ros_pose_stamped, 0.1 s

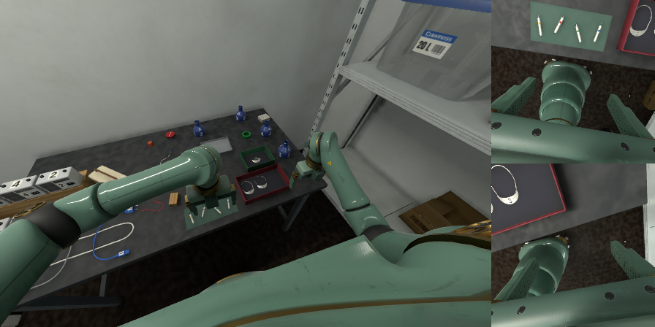R 378 -359 148, 0 0 -100, 0 -100 0, 110. L 347 5 220, 0 0 -100, 0 -100 0, 110. Base. Camera 100 -21 706, 61 -19 -77, -29 -96 0
right_pose: {position: {x: 0.3782, y: -0.3588, z: 0.1484}, orientation: {x: 1.000, y: 0.000, z: 0.001, w: 0.000}}
right_gripper: {position: 0.1100}
left_pose: {position: {x: 0.3468, y: 0.0050, z: 0.2198}, orientation: {x: 1.000, y: 0.000, z: 0.001, w: 0.000}}
left_gripper: {position: 0.1100}
base: {forward: 0.0000, left: 0.0000, turn_left: 0.000}

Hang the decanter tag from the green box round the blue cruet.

right_pose: {position: {x: 0.3802, y: -0.3598, z: 0.1469}, orientation: {x: 1.000, y: 0.000, z: 0.000, w: 0.000}}
left_pose: {position: {x: 0.3488, y: 0.0040, z: 0.2187}, orientation: {x: 1.000, y: 0.000, z: 0.000, w: 0.000}}
base: {forward: 0.0133, left: -0.0129, turn_left: 0.053}
